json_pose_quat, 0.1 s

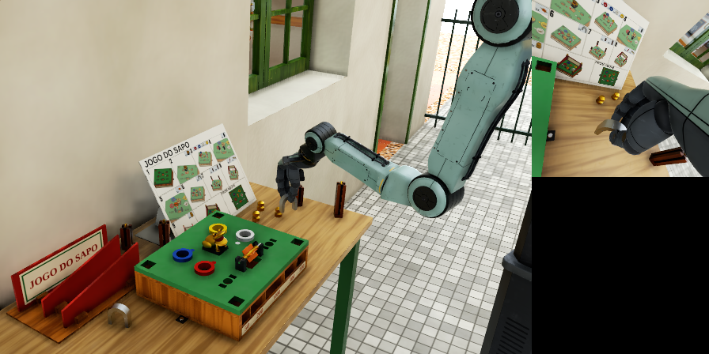R 624 9 157, 1 -1 -100, 96 -28 2, 12, tips 20 41 148, 31 72 150, 9 72 150, -14 52 67. Base. Camera -362 990 857, 68 -61 -42, -65 -76 4
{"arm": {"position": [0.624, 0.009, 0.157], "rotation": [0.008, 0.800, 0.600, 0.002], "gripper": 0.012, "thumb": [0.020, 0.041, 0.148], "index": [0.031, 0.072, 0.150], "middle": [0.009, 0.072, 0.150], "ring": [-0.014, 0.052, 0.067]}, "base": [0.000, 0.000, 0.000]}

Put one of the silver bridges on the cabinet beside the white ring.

{"arm": {"position": [0.596, 0.057, 0.162], "rotation": [0.004, 0.742, 0.670, 0.004], "gripper": 0.000, "thumb": [0.022, 0.065, 0.140], "index": [0.029, 0.060, 0.146], "middle": [0.008, 0.060, 0.145]}}
